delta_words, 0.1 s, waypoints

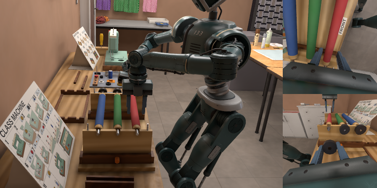R -36 525 1395, 9 26 -96, -96 -23 -15, 41. L 4 464 1000, 0 100 0, 100 0 9, 46. Base. Camera 651, 2 37 93, 100 -5 0

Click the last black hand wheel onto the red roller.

R right 7 up 15 near 37 tipnear 14 cw 2 tipright 15 close 10 L right 0 tipaway 0 B500500500
